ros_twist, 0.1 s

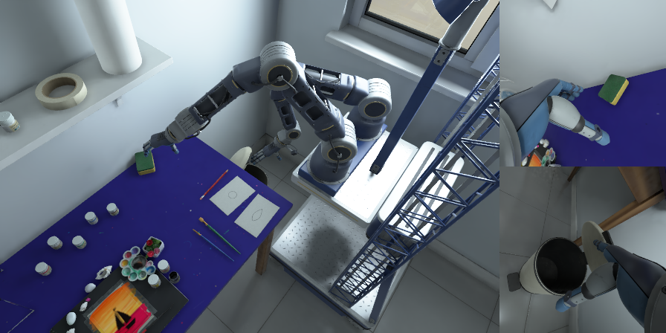R 503 61 534, -4 -6 -100, 61 79 -8, 81, tips 13 -11 103, 23 122 80, 4 129 86, -9 127 74. L 682 512 894, 11 3 -99, -76 -65 -10, 81, tips 13 10 103, 18 -89 104, 3 -89 105, -11 -90 102. Camera 2 882 1796, 36 -47 -81, -77 -64 3

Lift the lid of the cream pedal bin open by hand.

right_twist: {linear: {x: 0.180, y: 0.074, z: 0.108}, angular: {x: 0.00, y: 0.00, z: 0.00}}
right_gripper: {position: 0.081}
right_thumb: {thumb_x: 0.000, thumb_y: 0.000, thumb_z: 0.000}
right_index: {index_x: 0.000, index_y: 0.000, index_z: 0.000}
right_middle: {middle_x: 0.000, middle_y: 0.000, middle_z: 0.000}
right_ring: {ring_x: -0.057, ring_y: -0.012, ring_z: 0.016}
left_twist: {linear: {x: 0.184, y: 0.040, z: -0.120}, angular: {x: -0.04, y: -0.03, z: 0.50}}
left_gripper: {position: 0.081}
left_thumb: {thumb_x: 0.000, thumb_y: 0.000, thumb_z: 0.000}
left_index: {index_x: 0.000, index_y: 0.000, index_z: 0.000}
left_middle: {middle_x: 0.000, middle_y: 0.000, middle_z: 0.000}
left_ring: {ring_x: 0.000, ring_y: 0.000, ring_z: 0.000}
